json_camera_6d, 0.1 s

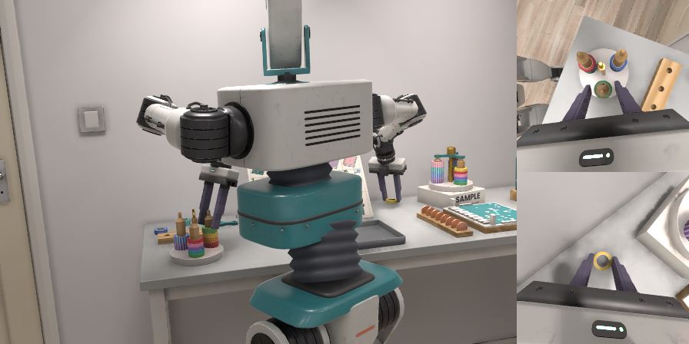R 511 98 1935, 24 86 45, 82 7 -56, 43. L -146 149 1488, -21 98 -5, -66 -10 74, 57. Base. Camera 509, -5 -98 -19
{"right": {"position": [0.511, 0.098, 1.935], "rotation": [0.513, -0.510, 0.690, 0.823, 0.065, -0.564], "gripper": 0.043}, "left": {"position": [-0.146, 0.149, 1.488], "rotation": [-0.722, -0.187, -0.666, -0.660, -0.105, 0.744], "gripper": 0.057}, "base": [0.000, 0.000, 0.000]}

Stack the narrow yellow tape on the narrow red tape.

{"right": {"position": [0.510, 0.062, 1.920], "rotation": [0.574, -0.497, 0.650, 0.776, 0.078, -0.626], "gripper": 0.030}, "left": {"position": [-0.150, 0.112, 1.479], "rotation": [-0.723, -0.184, -0.666, -0.660, -0.103, 0.744], "gripper": 0.057}, "base": [0.000, 0.000, 0.000]}
